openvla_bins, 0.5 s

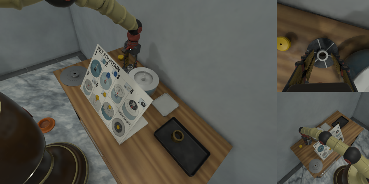R -56 -184 952, -13 61 78, 83 50 -25, 55. Base. Camera 687, 12 -60 -79

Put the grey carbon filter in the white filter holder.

128 130 130 128 128 128 0 128 128 128
